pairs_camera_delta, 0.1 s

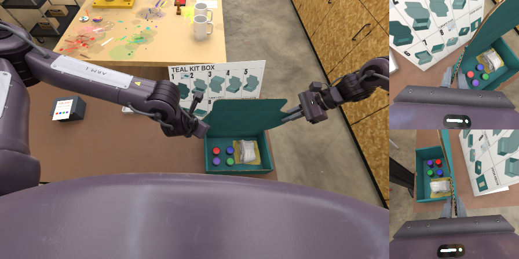R 353 -46 617, -55 36 75, 3 -89 45, 10. L 21 -21 605, 32 -2 95, 81 52 -27, 12. Base. Camera 739, 0 -45 -89

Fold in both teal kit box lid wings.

R: position x=+0 y=+0 z=+0 grip=-1 | L: position x=-1 y=+2 z=-1 rotation rx=-0.1 ry=+0.0 rz=+0.0 grip=-6 | base forward=+0 left=+0 turn_left=+0.0
